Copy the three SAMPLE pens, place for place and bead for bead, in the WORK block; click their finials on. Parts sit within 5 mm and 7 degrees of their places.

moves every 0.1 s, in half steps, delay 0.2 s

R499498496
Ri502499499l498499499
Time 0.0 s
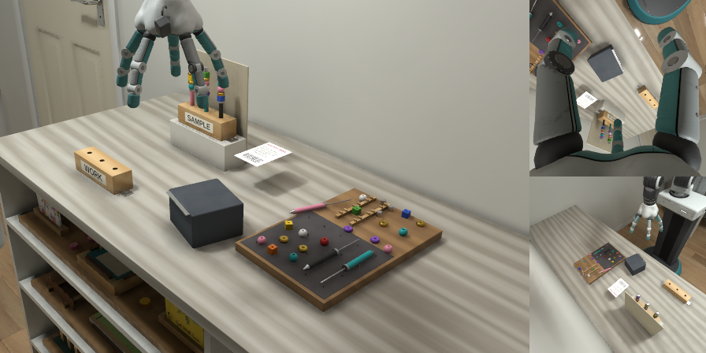C527 R462577477500600500436500577158t500410647i585472647m553573647r447573647l415472647e408463407

Ri510497495l490497495
R500498497i519494489l481494489
Ri518494489l482494489
Ri516495489l484495489
Ri512496491l488496491
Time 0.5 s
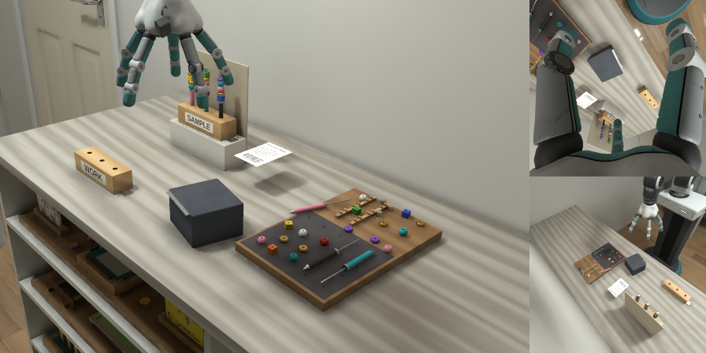C527 R462577478500600500436500577158t500410647i601467638m553573647r447573647l399467638e408463407

Ri507498494l493498494
Ri504499496l496499496
hold
B503496502
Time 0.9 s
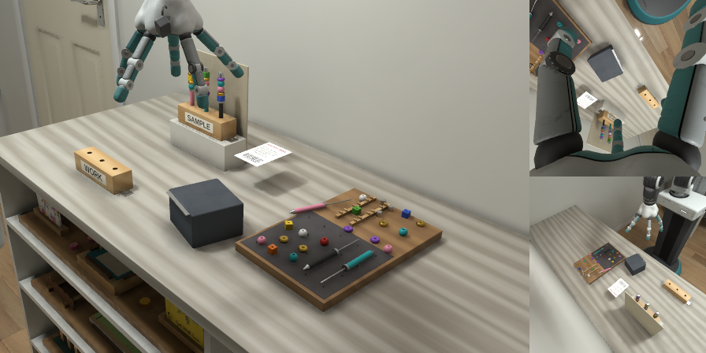C527 R462577478500600500436500577158t500410647i611464630m553573647r447573647l389464630e408463407

B511487505
B520476510
B528466514
B534460517
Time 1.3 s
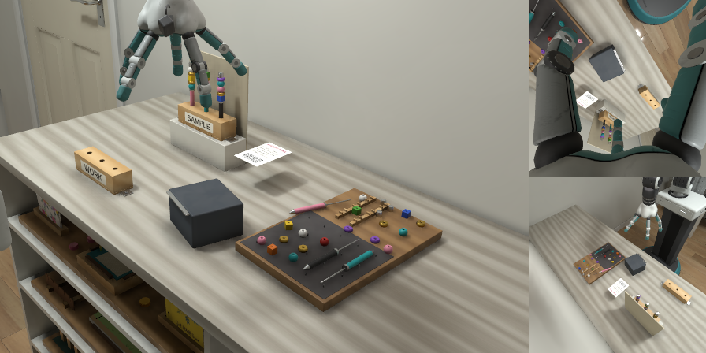C527 R466576477500600500435500576158t500410647i613464629m553573647r447573647l387464629e414463406

B535459518
B533462516
B527468513
B518478510
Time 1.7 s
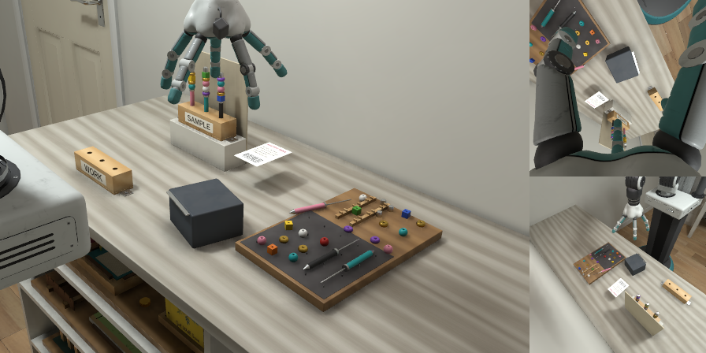C527 R485577478500600500431500573158t500410647i613464629m553573647r447573647l387464629e436463404

B508490505
hold
hold
hold
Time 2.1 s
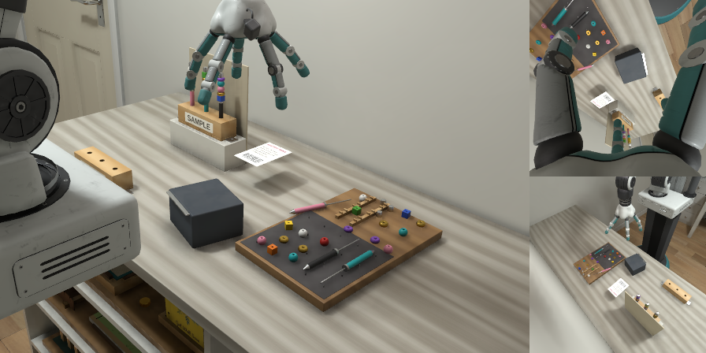C527 R490576478500600500430500571158t500410647i613464629m553573647r447573647l387464629e442463403

hold
hold
hold
hold
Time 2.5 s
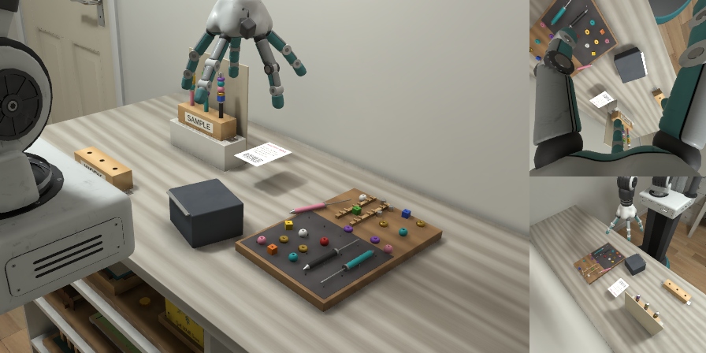C527 R490577478500600500430500571158t500410647i613464629m553573647r447573647l387464629e442463404

R510498490t500501500m499499500r501499500
R521500485t500505500m497496500r503496500
R524500482t500508500m496494500r504494500
R524502482t500510500m495492500r505492500
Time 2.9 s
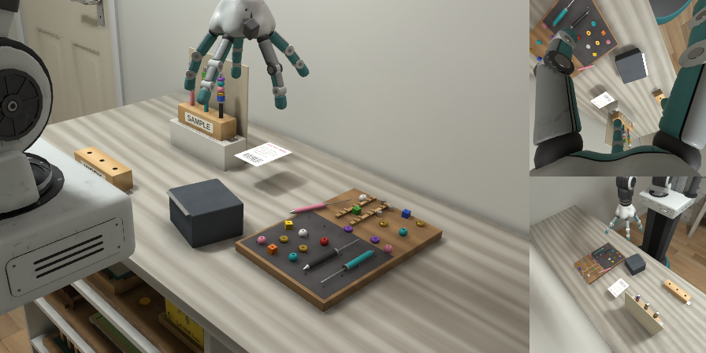C527 R493577477500600500430500571157t500413647i613464629m551570647r449570647l387464629e443464404

R532504479t500510500m494492500r506492500
R540508474t500508500m494491500r506491500
R545510470500502500500t500506500m494491500r506492500
R547510469t500505500m494491500r506491500
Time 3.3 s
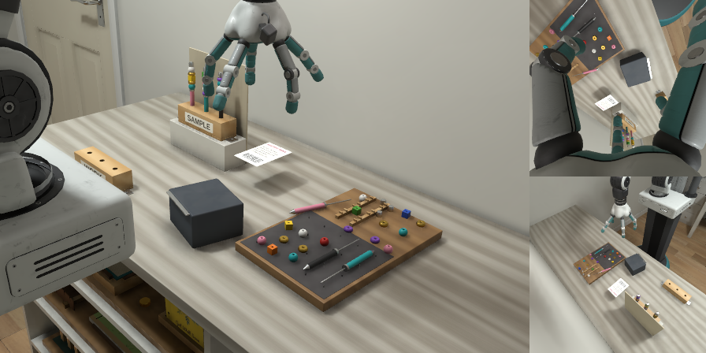C527 R501578472500600500430500571133t500425647i613464629m544560647r456560647l387464629e446464404

R548512471t500506500m493491500r507491500
R549514469t500506500m493491500r507491500
R551516468t500507500m493491500r507491500
R551516468t500508500m493491500r506491500
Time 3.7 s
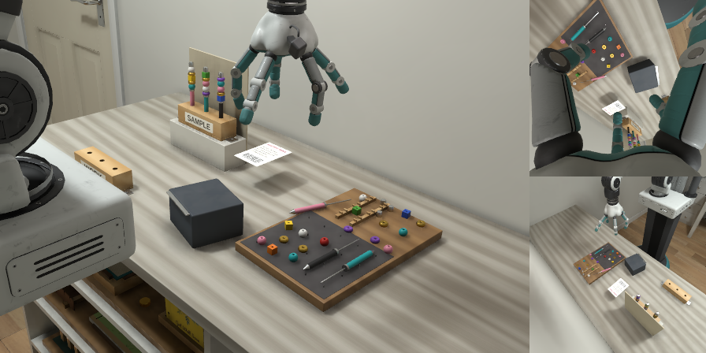C527 R510581467499600500431500572113t500431647i613464629m537550647r463551647l387464629e450465404

R548518468502502499500t500508500m493491500r507491500
R548520468t500509500m493491500r507491500
R549522469t500508500m493491496r507490497
R548520471t500509500m493490492r507490492
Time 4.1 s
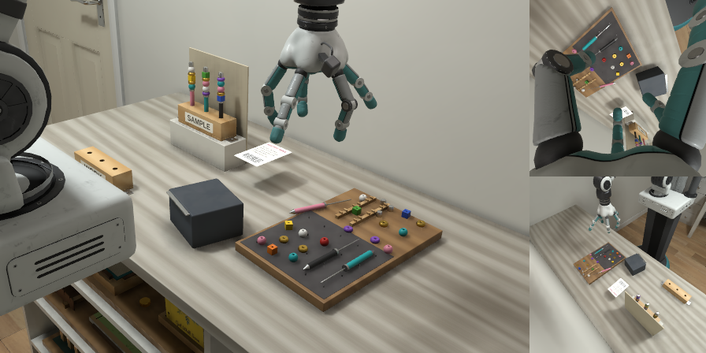C527 R521586460499600501431499573090t500441647i613464629m529540647r471540647l387464629e456467405

R542520472t500509500m493491489r507490489
R539518475499502498500t500511498m494491489r506492488
R537520476t500511495m494492493r506492493
R535520477t500511491m494491497r506492497
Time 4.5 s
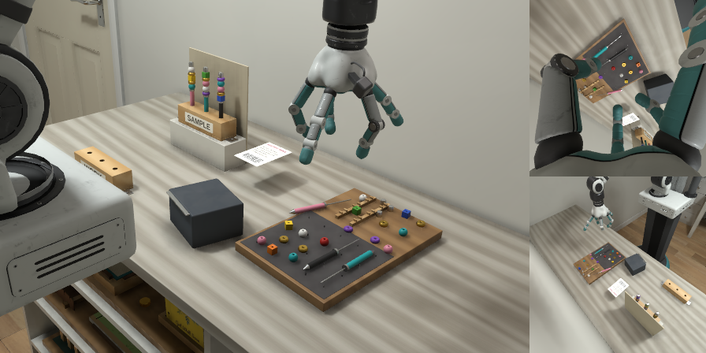C527 R531591455500600500432500573062t500453647i613464629m520528636r480528636l387464629e463470406

R527516483t500511488m494492499r506491499
R518510487t500511490m494491499r507491499
R515508489t500511494m497495499
R513508491t500508498m497496499
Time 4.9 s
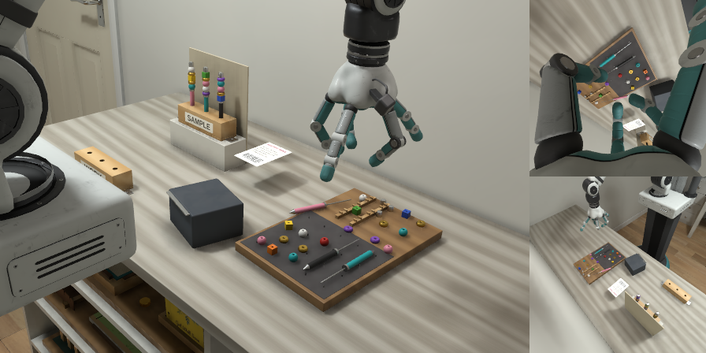C527 R538594451500600500432500573036t500467634i613464629m513518633r487518633l387464629e467473406

R507504493t500506500m497496500r503496500
Rt500505500
Rt500506500
Rt500505500
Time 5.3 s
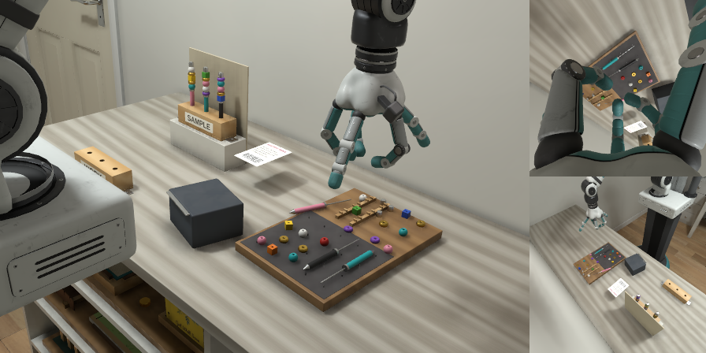C527 R540596450500600500432500573022t500476633i613464629m510513633r491513633l387464629e469473406

Rt500505500
Rt500505500
Rt500502499i500500501m498498499r501498499l500500501
R498498497t500501500m499500500r499500500
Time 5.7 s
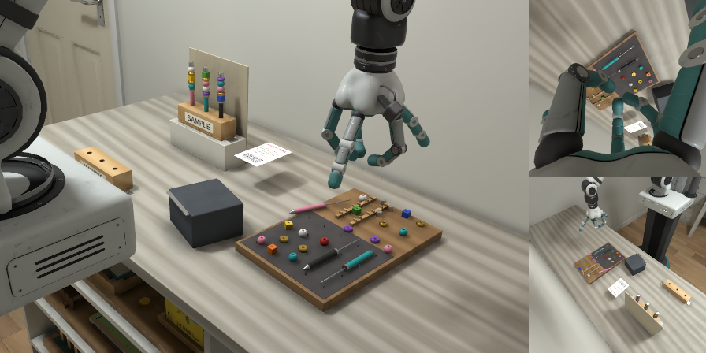C527 R539596450500600500432500573015t500484633i613464629m509512633r491512633l387464629e469473406

Rt500501500r499500500
hold
Rm501500500
Rm501500500
R499500498
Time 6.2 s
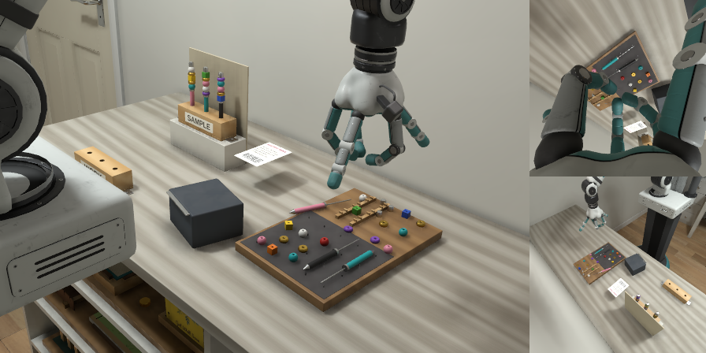C527 R539596450500600500432500573014t500485632i613464629m509512632r491512633l387464629e469473406

R499508498e500512500
R499522498e500524500
R499532498e500536500
R499540498e503542500
R500550497e505546504
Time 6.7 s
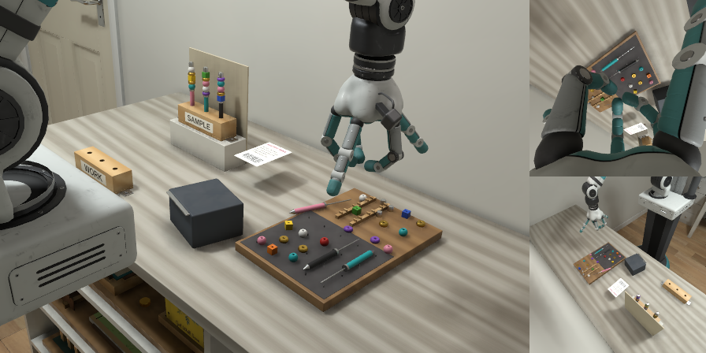C527 R539602450500600500432500573014t500485632i613464629m509512632r491512633l387464629e469478406

R500550497e505544504
R499542498e503542500
R499536498e500540500
R499534498e499540498
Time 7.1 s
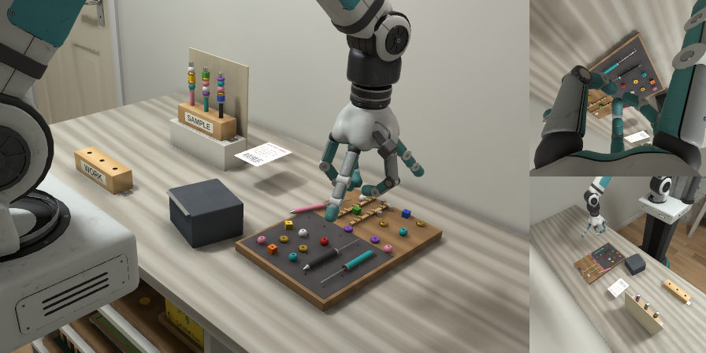C527 R539611450500600500432500573014t500485632i613464630m509512632r491512633l387464630e470488407

R499536498e499540498
R499538498e500542500
R499540498e500542500
R500542497e503542500
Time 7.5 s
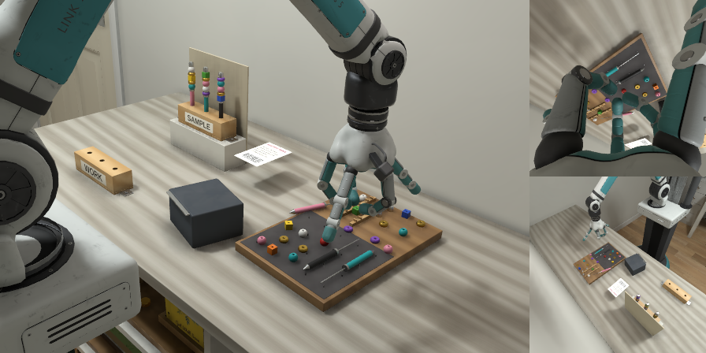C527 R539620450500600500432500573014t500485632i613464630m509512632r491512633l387464630e469497407

R500540497e503540500
R499536498e500538500
R499536498e500538500
R499534498e500538500
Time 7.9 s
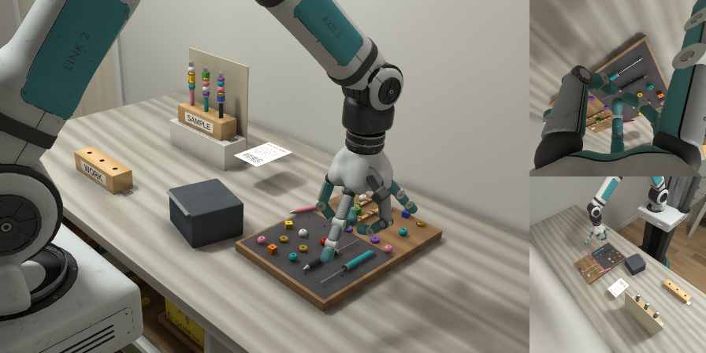C527 R539629450500600500432500573014t500485632i613464630m509512632r491512633l387464630e470506407

R499534498e500538500
R499532498e499538498
R499526498e496536498
R499516498e496526498
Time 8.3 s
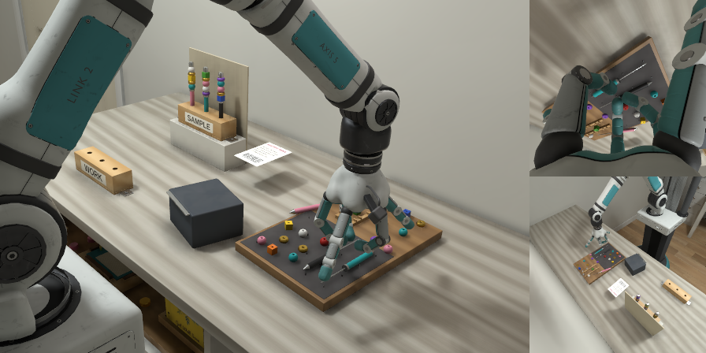C527 R539638450500600500432500573014t500485632i613464630m509512632r491512633l387464630e469514407

hold
hold
hold
hold
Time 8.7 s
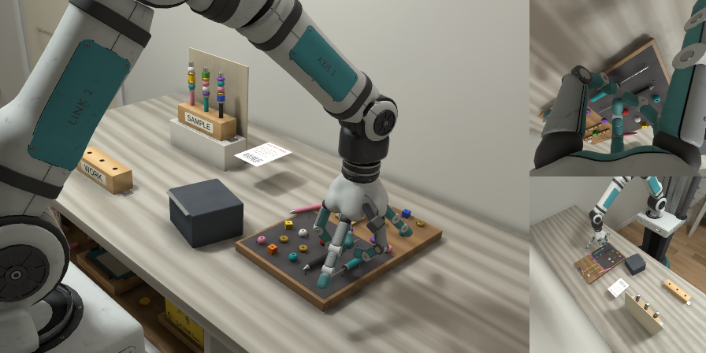C527 R539639450500600500432500573014t500485632i613464630m509512632r491512633l387464630e468517406

hold
R485508489
R469518481
R458524476
R455528476
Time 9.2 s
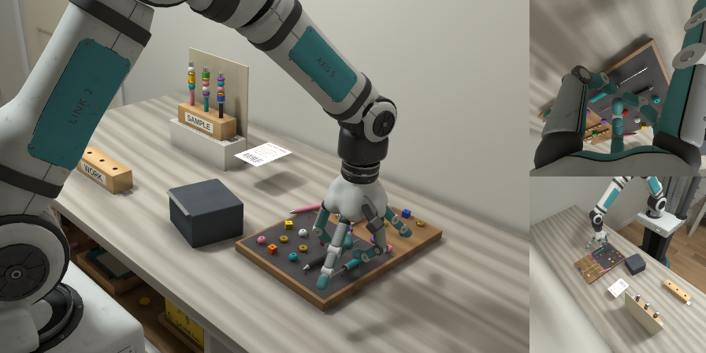C527 R537641448500600500432500573014t500485632i613464630m509512632r491512633l387464630e467516405

R466528480
R482524488
R491522494
R496522498
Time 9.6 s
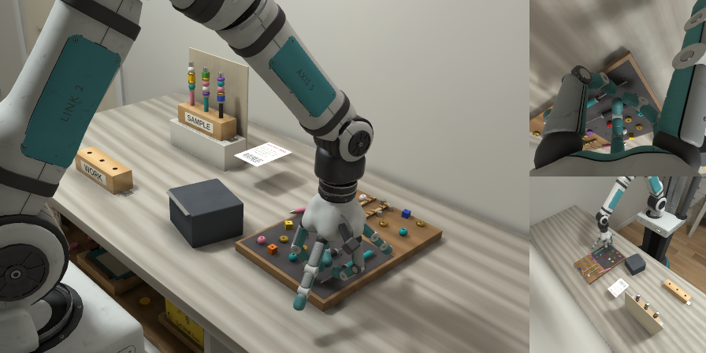C527 R529648444500600500432500573014t500485632i613464630m509512632r491512633l387464630e466515405

R499514498
hold
hold
Rt500501500m499499500r501499500
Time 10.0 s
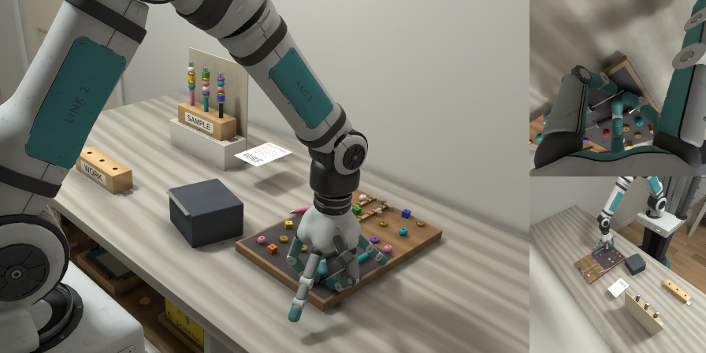C527 R528651444500600500432500573014t500485632i613464630m509512632r491512633l387464630e467516406

Rt500505500m497496500r503496500
hold
Rt500505500m497496500r503496500
Rt500505500m497496500r504496500
Rt500505500m496496500r504496500
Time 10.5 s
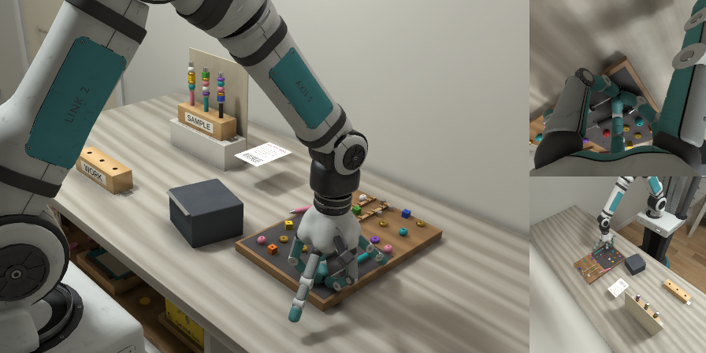C527 R528651444500600500432500573006t500490632i613464630m507508633r493508633l387464630e467516406

R499496498t500505500m495495501r505495501
R499490498t500503497m496496496r504496496
R500480497t500504495i498501502m496497494r505497494l502501502
R500468497t500507494i496501503m494495494r506495494l504501503
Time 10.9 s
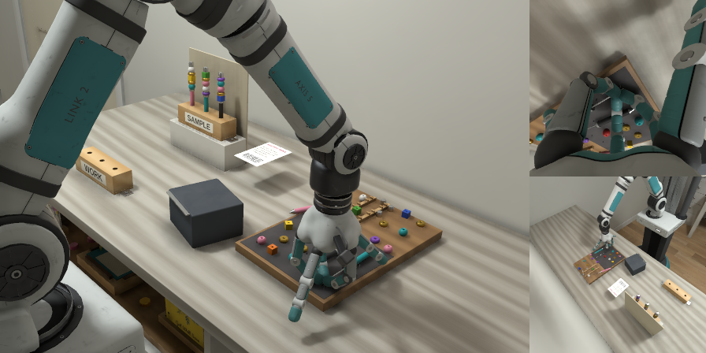C527 R528650444500600500432500573000t500493634i613464630m506506636r494505636l387464630e467516405

R499460498i496501504m494494495r507494495l504501504
R499462498i495501504l505501504
R499472498t500508494i494502505m493493494r507493494l506502505
R500484497t500509493i495502504r507493493l505502504
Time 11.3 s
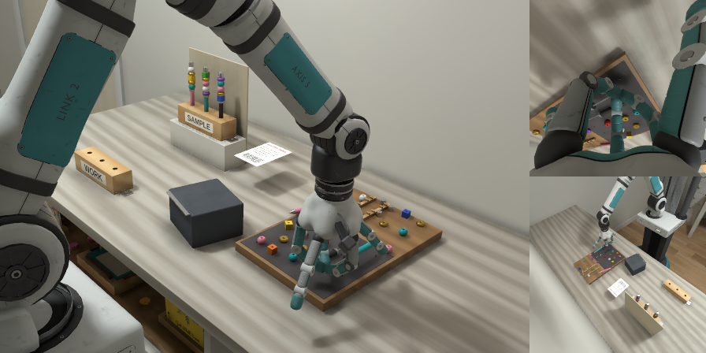C527 R528643444500600500432500573000t500493634i608465633m506505634r494505635l392465633e463513403

Rt500510492i496501503r508493492l504501503
Ri497501502m492493493r508492492l503501502
Rt500510491i497501502m492492492r508492491l503501502
R497496500t500511491i497501502r509491491l503501502
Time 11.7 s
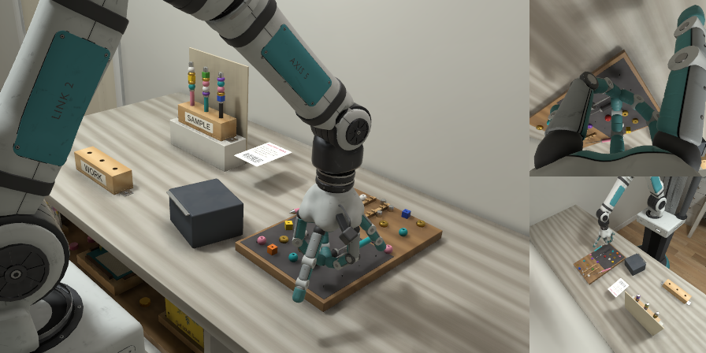C527 R528641444500600500432500573000t500493634i603466637m506505635r494505635l397466637e462513402

R494478505t500511490i496501503r509491490l504501503
R485456511500498500500t500512489i496501503m492491491r509490489l504501503
R466446522494482495500
R446448534487464489500t500513488i499501501m491491490r510489488l501501501
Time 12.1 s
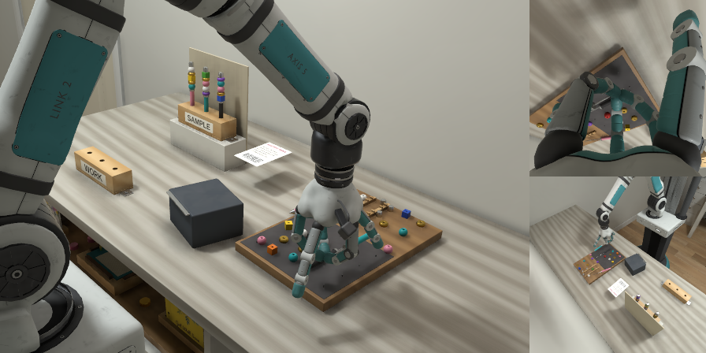C527 R526635446501600499430501572000t500493634i599468641m506505635r494505635l401468641e459511401

R434452542483448483500
R431458545478436479500t500514487m491490490
R428460544475432476500m490490489r511488487
R430462543477432475500t500515486m490489489
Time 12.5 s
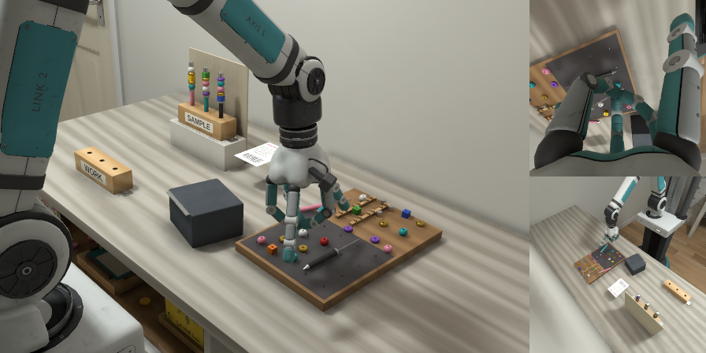C527 R512624455518598488409521535000t500493634i598468641m506505635r494505635l402468641e446507400

R430464543479432474500
R428466544479432474500
R428470544480432472500
R429474546479432471500t500515485i499500501r511488486l501500501
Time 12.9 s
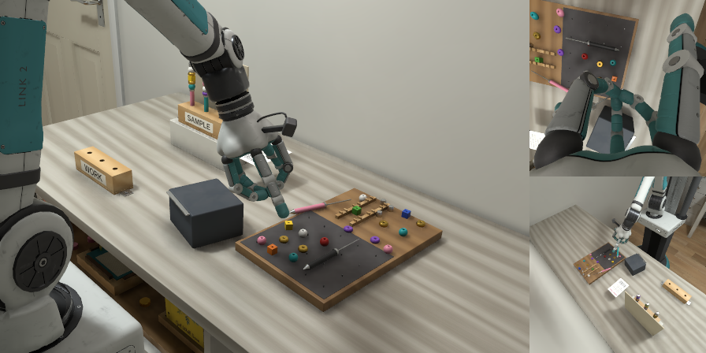C527 R499617464541590487409540486000t500493634i598468641m506505635r494505635l402468641e435505396

R429478549479434471500
R427480550481434470500
R427484550481434467500i501499499l499499499
R427488553481434467500
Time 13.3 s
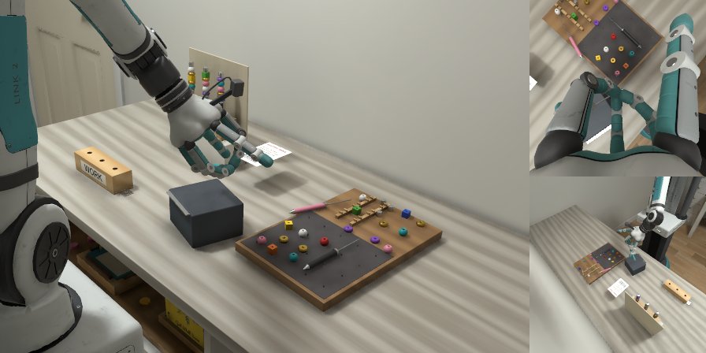C527 R484612476565576501441551438000t500493634i598468642m506505635r494505635l402468642e430504394

R426494555482436464500
R426496558483436463500i500501500m491490490l501500500
R423496560485436462500i498501501l502501501
R420494563486436461500
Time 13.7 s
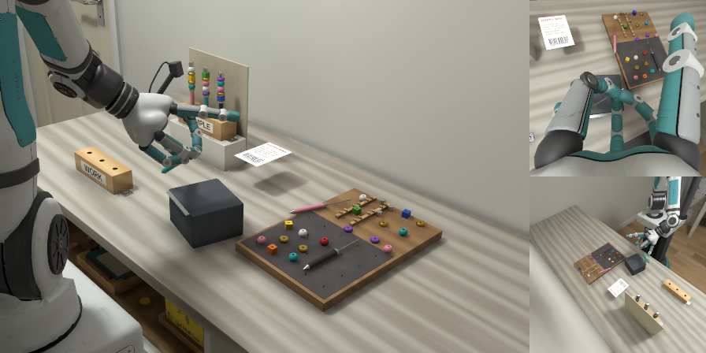C527 R467610490577558527494549413000t500493634i599468641m506505634r494505635l402468641e426505398

R419494568488436459500i497501501l504502502
R417494572491438457500i497501502
R416492575494440457500i496501502l504501502
R417490580498442460500i496501502l504501502
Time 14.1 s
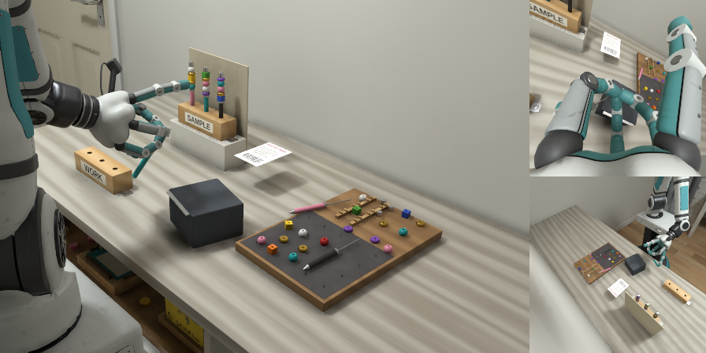C527 R448608507572537559549533419000t500493634i595469642m506505634r494505635l406470643e421507406

R419488583501444460500i498501501m491490491l504501502
R420486584504446460500i498501501
R423486585508450463500
R426488583511456467500
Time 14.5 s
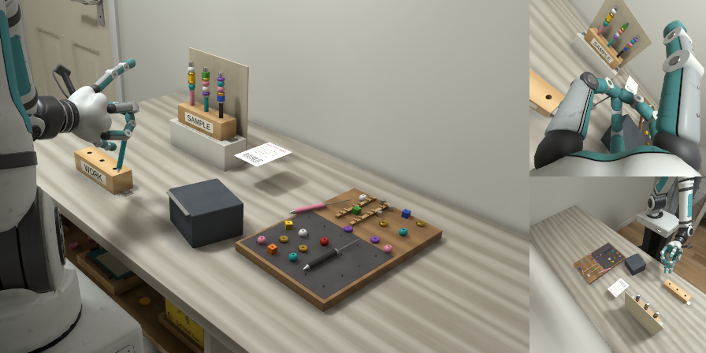C527 R429605526550519585585510448000t500493634i592470644m506505635r494505635l410471645e417511415

R440496568511476485500
R457504550512496499500
R469512535508504504500
R476518522
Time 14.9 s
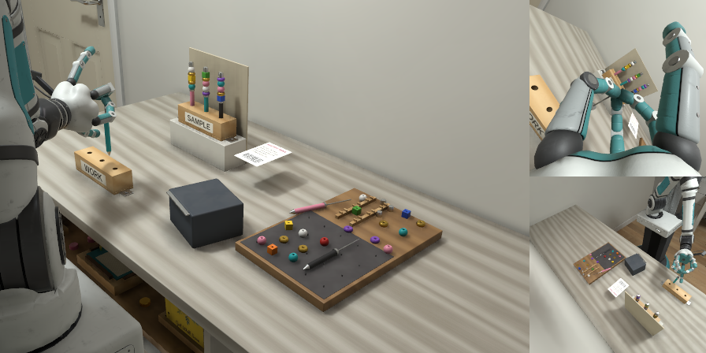C527 R414604542535506594594501465000t500493634i591471645m506505635r494505635l410471645e412518427

R490510510
R498502501
Rt500516484i499500500m492491492r511487486
hold
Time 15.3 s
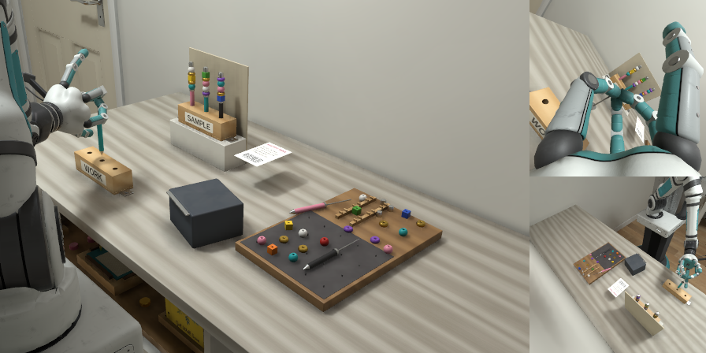C527 R411607545536505593593502464000t500493634i591471645m506505635r494505635l410471645e409521431

hold
hold
R503498498
hold
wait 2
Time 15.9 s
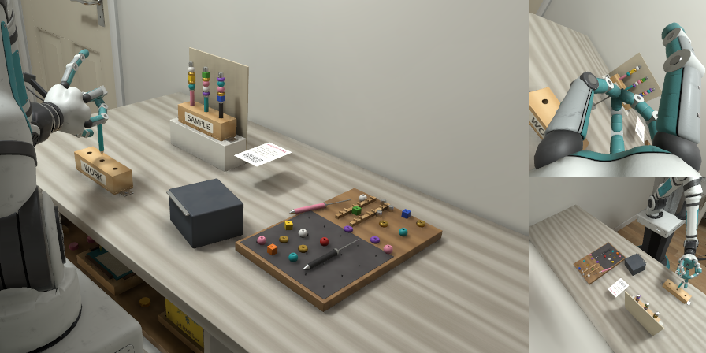C527 R411607545536505593593502464000t500493634i590471645m506505635r494505635l410471645e410521431

R502500499
R500504497502500499500
R499508498
R496510498
R499508498
R500508497
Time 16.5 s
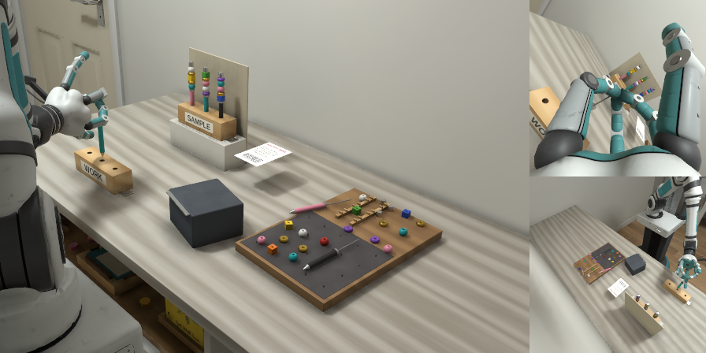C527 R411609545536505593593502464000t500493634i590471645m506505635r494505635l410471645e409522432

R500508497
R499510498t500516483i499500500m493492493r511487485
R499510498501500502500
R500510497
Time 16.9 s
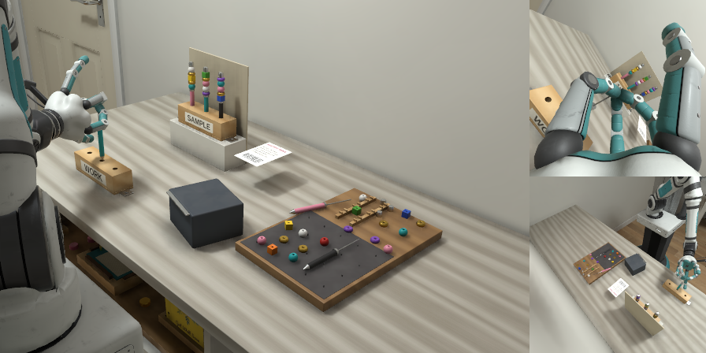C527 R410611545536505593593502464000t500493634i590471645m506505635r494505635l410471645e408523434

R500508497
R500508497
R500508497
R502510499
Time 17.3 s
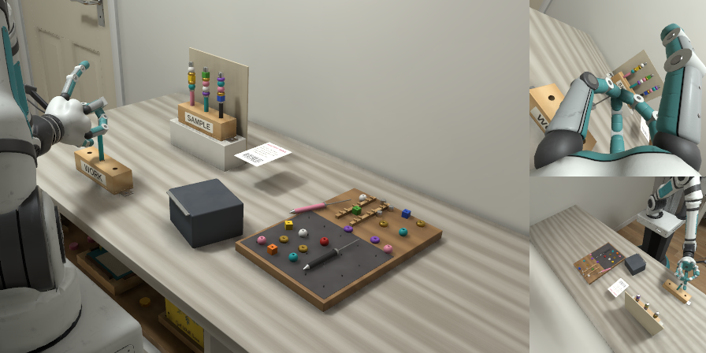C527 R410613545536504593593503464000t500493634i589471645m506505635r494505635l410471645e408525435

R502510499
R500510497
R500508497
R500508497
